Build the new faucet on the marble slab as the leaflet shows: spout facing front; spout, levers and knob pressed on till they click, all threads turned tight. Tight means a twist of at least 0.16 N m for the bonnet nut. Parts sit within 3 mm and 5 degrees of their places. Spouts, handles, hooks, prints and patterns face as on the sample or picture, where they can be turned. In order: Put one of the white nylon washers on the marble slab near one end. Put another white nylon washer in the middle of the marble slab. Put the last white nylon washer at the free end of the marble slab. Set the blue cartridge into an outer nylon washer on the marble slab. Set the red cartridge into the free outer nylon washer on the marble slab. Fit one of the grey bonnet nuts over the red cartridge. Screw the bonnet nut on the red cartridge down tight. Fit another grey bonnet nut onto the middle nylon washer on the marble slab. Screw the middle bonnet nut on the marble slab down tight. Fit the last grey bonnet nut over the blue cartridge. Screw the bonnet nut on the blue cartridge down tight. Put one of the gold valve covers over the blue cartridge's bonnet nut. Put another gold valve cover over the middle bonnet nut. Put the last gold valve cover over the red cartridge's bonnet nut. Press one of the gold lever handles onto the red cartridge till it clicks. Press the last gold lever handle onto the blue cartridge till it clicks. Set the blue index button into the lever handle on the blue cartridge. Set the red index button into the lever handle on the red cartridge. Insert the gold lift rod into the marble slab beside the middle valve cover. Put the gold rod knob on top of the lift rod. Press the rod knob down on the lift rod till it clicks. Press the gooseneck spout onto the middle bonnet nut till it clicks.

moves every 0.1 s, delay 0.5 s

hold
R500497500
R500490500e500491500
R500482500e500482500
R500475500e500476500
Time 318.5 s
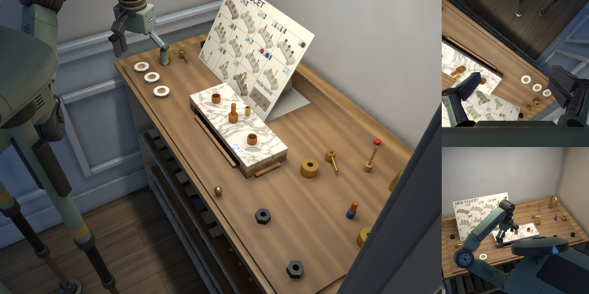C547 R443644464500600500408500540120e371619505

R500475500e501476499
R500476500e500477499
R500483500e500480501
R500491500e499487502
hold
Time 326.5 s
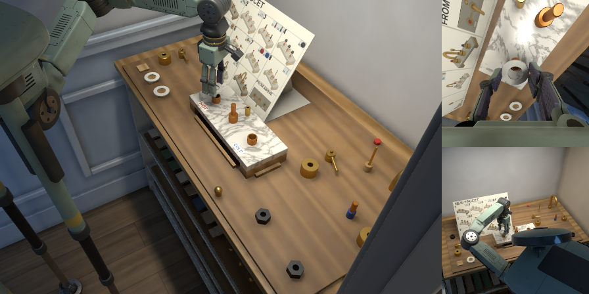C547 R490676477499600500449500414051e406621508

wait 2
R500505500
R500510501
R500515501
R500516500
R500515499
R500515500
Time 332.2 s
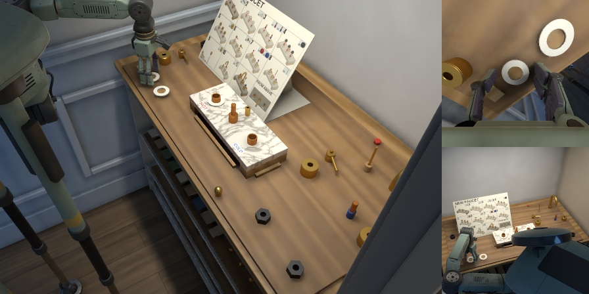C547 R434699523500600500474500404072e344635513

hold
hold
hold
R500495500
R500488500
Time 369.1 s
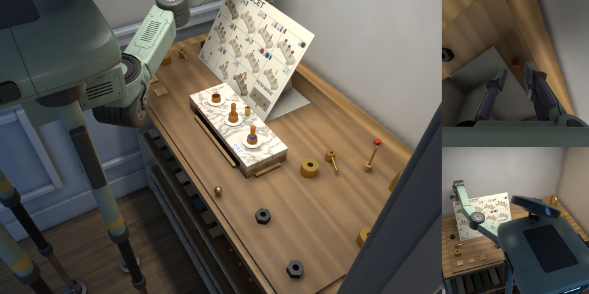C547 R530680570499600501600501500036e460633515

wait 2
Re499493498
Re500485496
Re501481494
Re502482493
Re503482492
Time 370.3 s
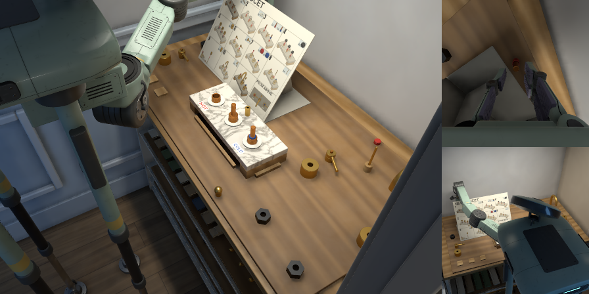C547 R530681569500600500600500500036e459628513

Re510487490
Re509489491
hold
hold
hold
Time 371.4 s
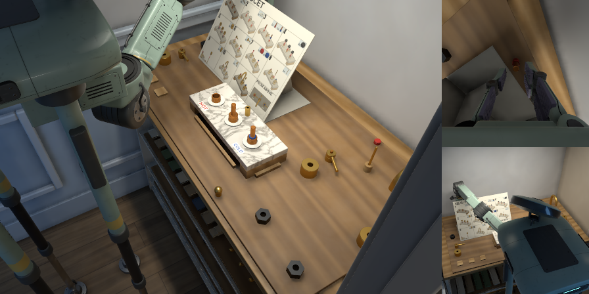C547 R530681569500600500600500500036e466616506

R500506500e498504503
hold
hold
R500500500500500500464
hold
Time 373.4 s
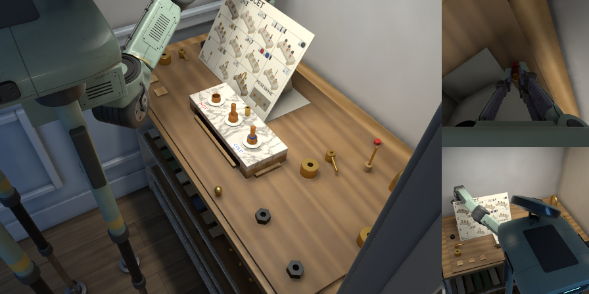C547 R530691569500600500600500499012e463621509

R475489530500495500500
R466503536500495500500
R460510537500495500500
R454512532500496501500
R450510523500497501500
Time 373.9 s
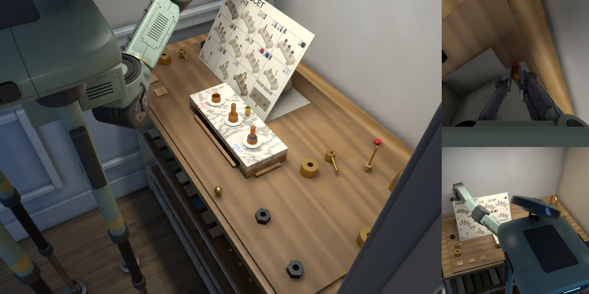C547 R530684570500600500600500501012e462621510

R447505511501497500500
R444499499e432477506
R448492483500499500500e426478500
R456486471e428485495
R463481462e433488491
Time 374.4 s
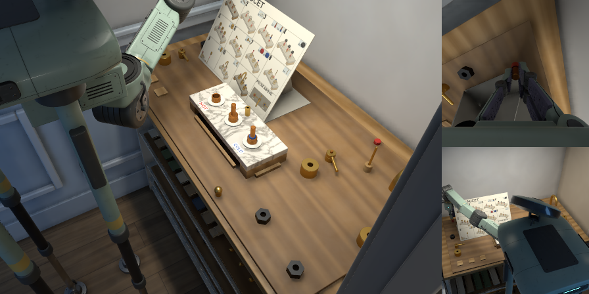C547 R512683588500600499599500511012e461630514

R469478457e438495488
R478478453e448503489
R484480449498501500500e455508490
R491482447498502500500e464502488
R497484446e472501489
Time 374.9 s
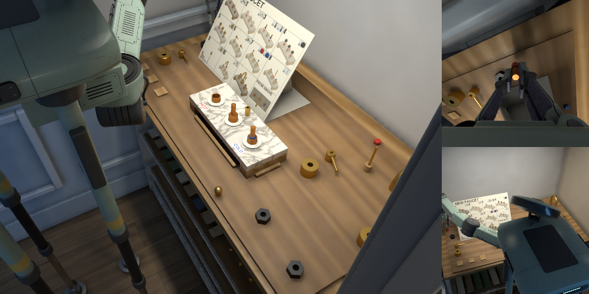C547 R486682585500600501599500514012e428621515

R502486444499502501500e479504492
R506488444499502501500
R509490444498503500500
R511491444498503500500e494499496
R513492443e498506502
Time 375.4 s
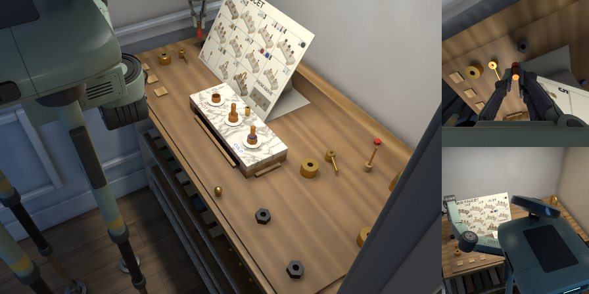C547 R474672561501600501599499512012e400620509

R514493443498502500500e502502502
R515493443498503500500e505494500
R515494444e509492501
R516495445499502500500e515502509
R517495444499503500500e520502511
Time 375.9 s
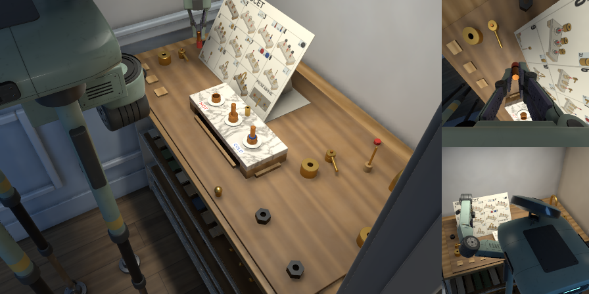C547 R477666533500600501600500508012e392619504

R517497444499503500500e523498510
R516500445498503500500e528502513
R514508453498503500500e528506514
R512514462e524505511
R508515478499501500500e514501505
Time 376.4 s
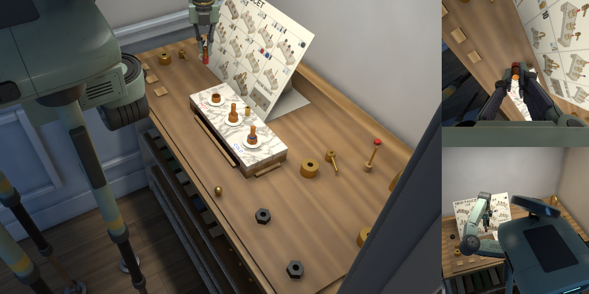C547 R483662505500600501600500505012e394618505

R504512489
R501507497
R500504500
hold
hold
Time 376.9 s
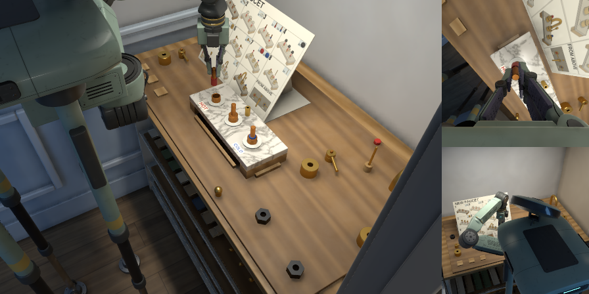C547 R490665480500600501600500500012e406619510

hold
hold
hold
R500503500
R500507500
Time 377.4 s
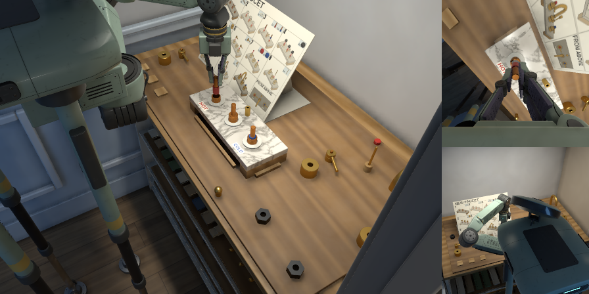C547 R491668477500600500600500500012e408620511

R500512500
R500514500
R500513500
R500511500
R500509500
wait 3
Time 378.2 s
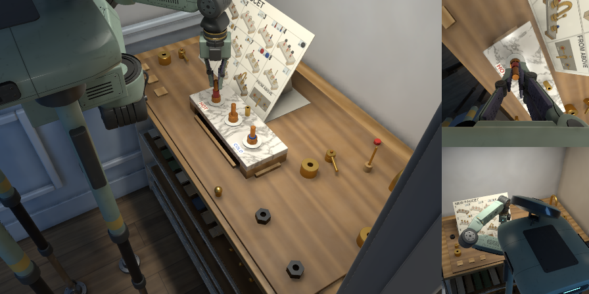C547 R491672477500600500600500500012e408621512

R500507500
R500511500
R500513500
R500512500
hold
hold
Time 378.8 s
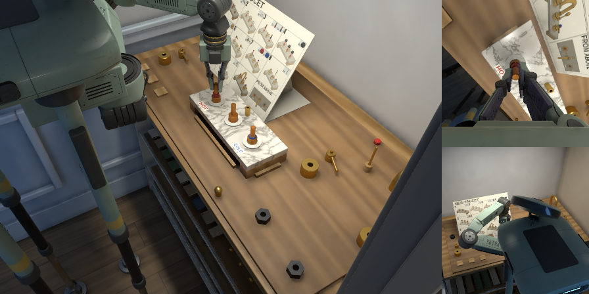C547 R491674477500600500600500500012e408622512

R500504500
R500501500500501500518
hold
hold
hold
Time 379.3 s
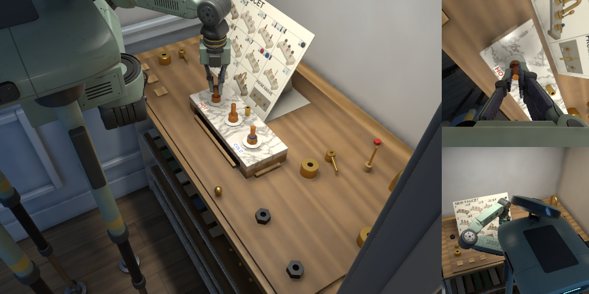C547 R491677477500600500600500500011e408622512

hold
hold
hold
hold
R500494500
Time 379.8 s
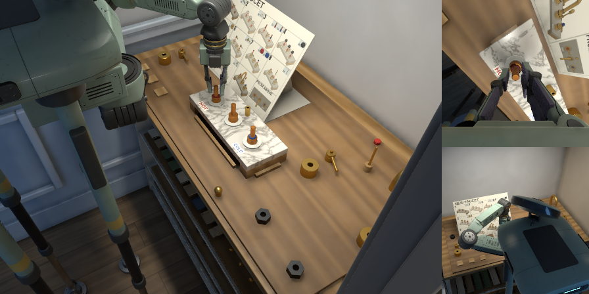C547 R491677477500600500600500499028e407623512

R500488501500501501526
R499478504500505500500
R498472508500512500500
R493474521500521500500e494514504
R488482535500530501500e486517502
R484493547499534500500e476516497
R482500552500534500500e472506490
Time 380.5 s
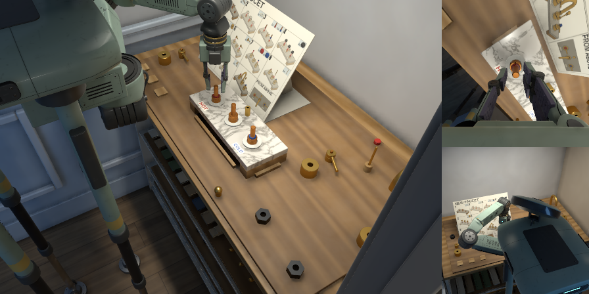C547 R491674477500600500600500498033e408622512

R483504553500534500500e473500488
R483506554501534500500e478497488
R484506554501534500500e484498491
R485506555501534500500e489498493
R487507556501535500500e495506499
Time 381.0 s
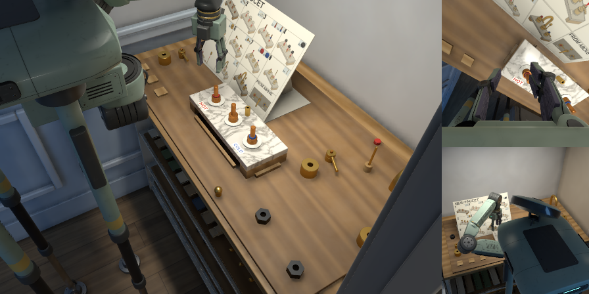C547 R486665493500600499589499455056e402626512

R489509554501534500500e500506502
R491511556501535500500e504505504
R494511556501536500500e510507508
R498513555501537500500e515506510
R501515556501540499500e518503510
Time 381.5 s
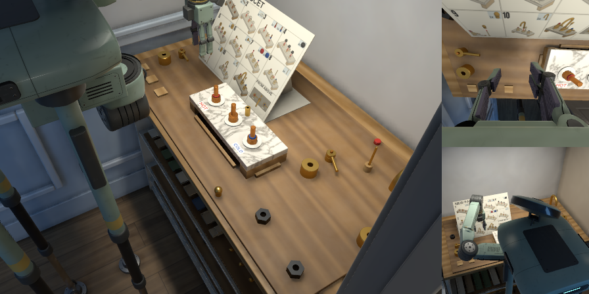C547 R478667521500600499549499413056e391627507

R506517555501542499500
R510518551501543499500
R512522543502543500500
R511525536502545500500
R509527525501545500500
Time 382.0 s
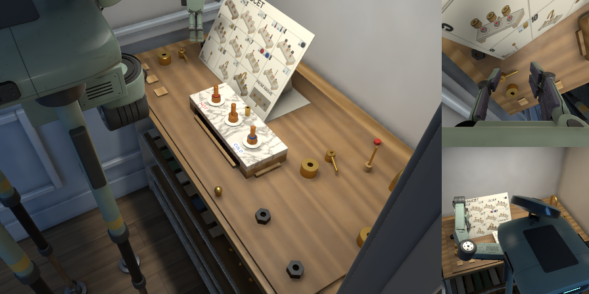C547 R474672546500600499495499400056e394630510

R507527516501543500500
R505522508501534499500
R503516503501523499500
R501508500501512500500
hold
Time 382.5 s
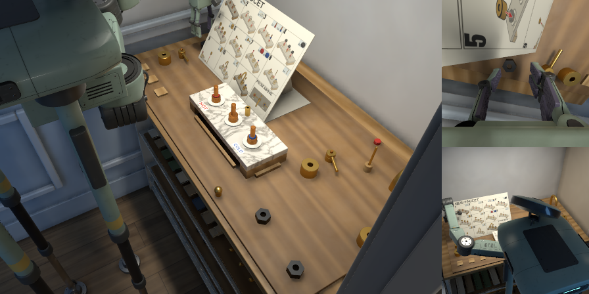C547 R479683571500600499423499437056e407637517

hold
hold
R500504500
R499508500
R498515500500501500500
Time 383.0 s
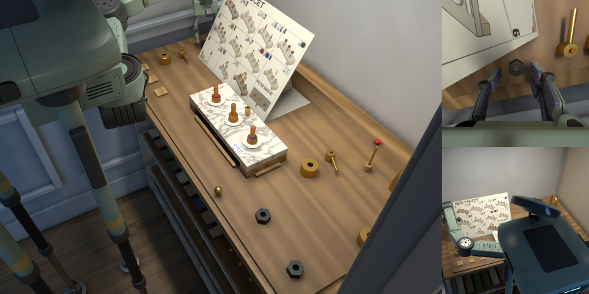C547 R480692574500600500403500476056e410643518

R498518500
R499517500
R500512500
hold
hold
hold
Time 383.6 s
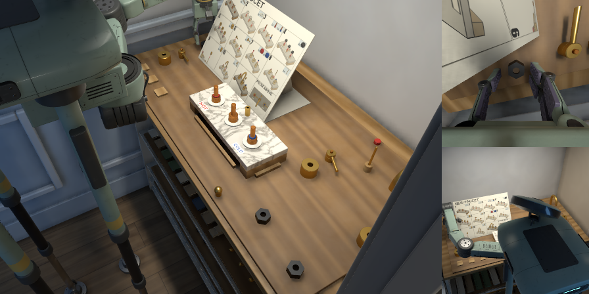C547 R480695574500600500403500476056e409644518

R500500500500500500460
R500500500500500500460
R500500500500500500460
R500500500500500500460
R500500500500500500460
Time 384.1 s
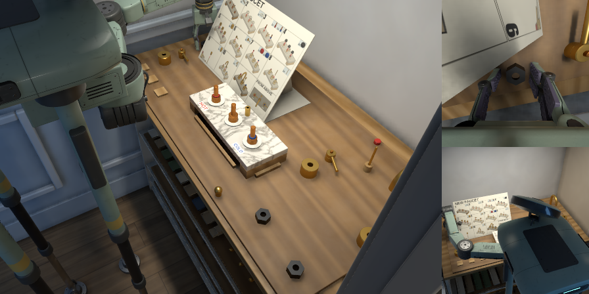C547 R480700574500600500403500477056e409647519

R500500500500500500466
hold
hold
hold
hold
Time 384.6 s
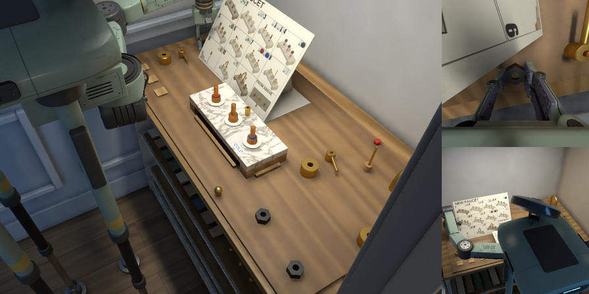C547 R480700574500600500403500477034e409647519

hold
hold
R500495500
R499488500500497500500
R498477498500486500500
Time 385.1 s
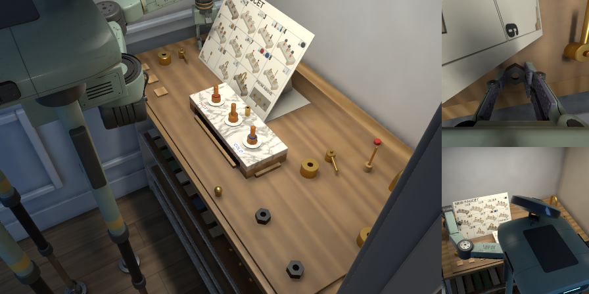C547 R480700574500600500403500477033e409647519

R496468495500473500500
R492464489500463500500
R488466483500460500500
R485470475500459500500
R484473467499459500500
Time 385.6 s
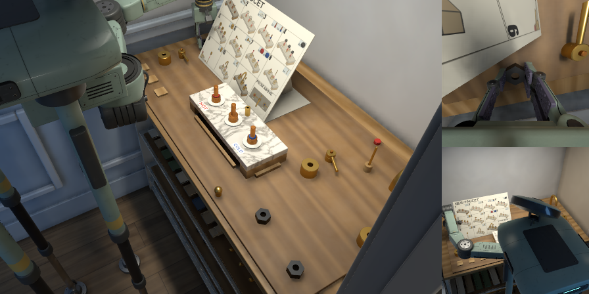C547 R479697574500600500403500474033e409646518

R487478459499459500500
R492480453499459500500
R499483449499461500500
R504484446499463500500
R509487446499466500500
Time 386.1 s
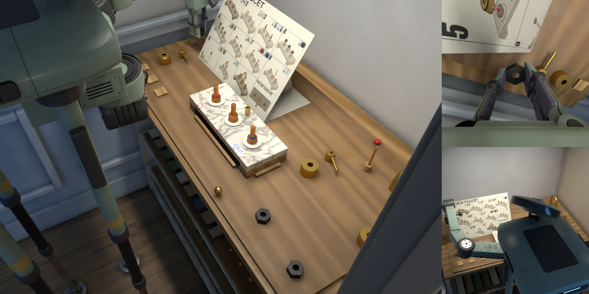C547 R474680565500600501440501420033e402636515

R512489446499467500500
R514491446499469500500
R516492445499469500500e501491497
R517493445499470499500e505496501
R518493445499471499500e510501506
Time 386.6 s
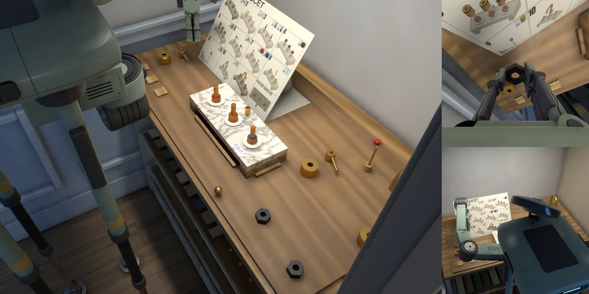C547 R472671541500600501504501400033e390627507

R518493445499472500500e515499508
R519494446499472500500e520499510
R520495446499472500500e525500513
R520497447499472500500e530503516
R517501454499474500500e528501513
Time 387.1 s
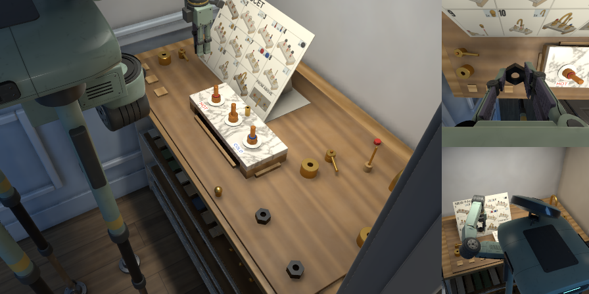C547 R479667513500600501555501417033e390619503

R514506461499476499500e526502511
R509509475499482499500e517502507
R505509487499489499500e508501503
R502507496499495500500
hold
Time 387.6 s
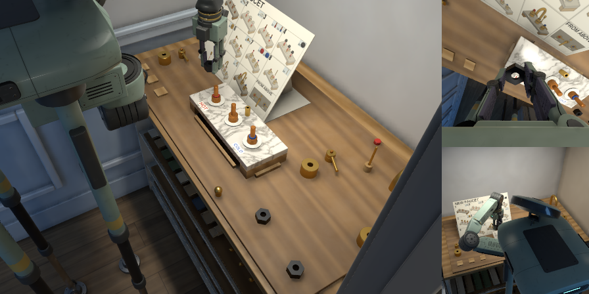C547 R488664486500600501588501452033e400618508

R501501500
hold
hold
hold
R500499500
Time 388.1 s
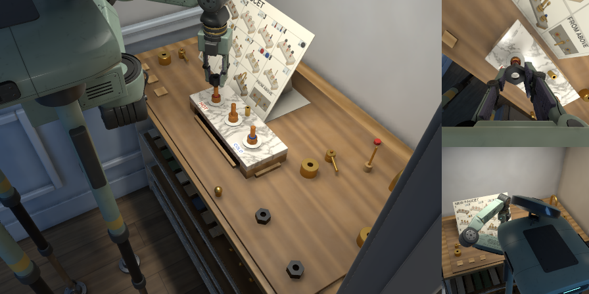C547 R491668477500600500596500473033e407618510

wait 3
R500504500
R500510500
R499517500
R499522500
R500524500
R500522500
R500518500
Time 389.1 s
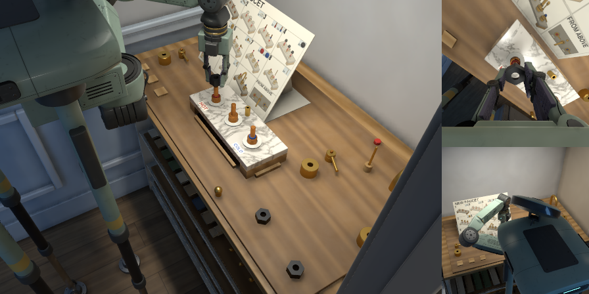C547 R491669477500600500596500473033e407618510

R500512500
R500506500
R500502500
hold
hold
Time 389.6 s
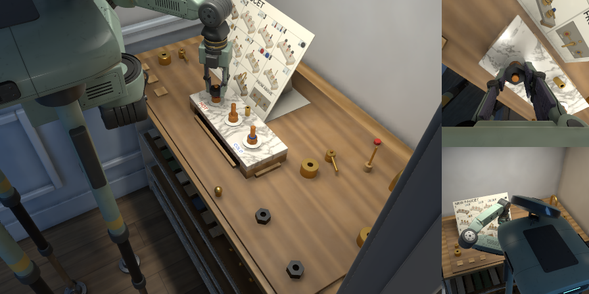C547 R491679477500600500596500473033e408622512

R500501500500517500500
R500501500500536500500
R500501500500551500500
R500501500500558500500e509534513
R500501500500562500500e506527510
R500501501500563500500e504515505
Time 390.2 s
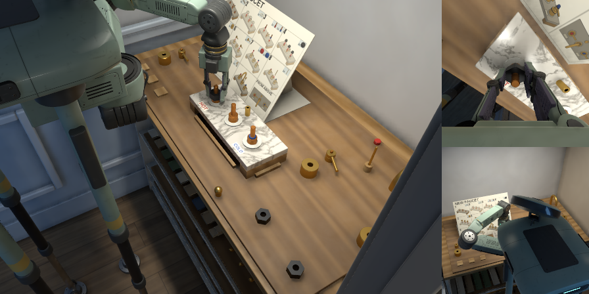C547 R491682477500600500596500473033e408623512

R500501501500564500500e499502501
R500501501500564500500e500503501
R500501501500565500500e498500500
R500501501500563500500e499503501
R500501501500563500500e500501500
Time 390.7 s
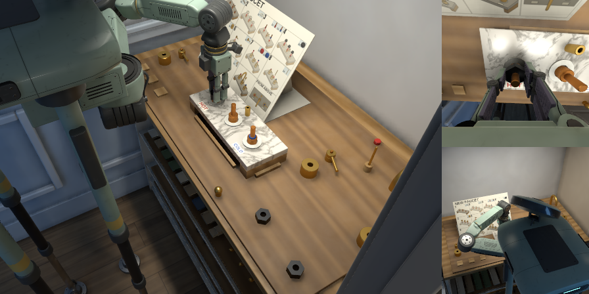C547 R491682477500600500554500416033e411635517

R500501501499563500500e499501500
R500501501499564500500e500505501
R500501502500563500500e499499499
R500501502500563500500e500502500
R501501502500563500500e500500500
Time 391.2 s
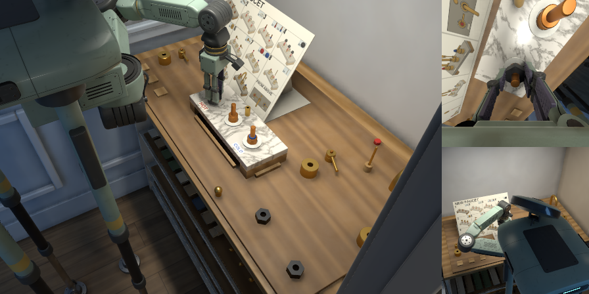C547 R491682477500600500439500421033e412636517

R501501501500565500500e501503501
R501501501500563500500e501501500
R501501501500557500500e502502500
R501501501500548500500e499497499
R501501501500536500500
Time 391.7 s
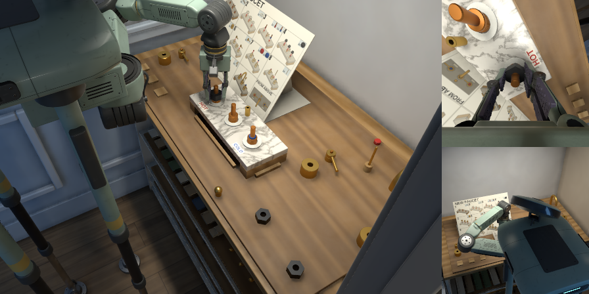C547 R491682477500600500402500518033e411636518

R501501501500524500515
R501501501500513500500
hold
hold
hold
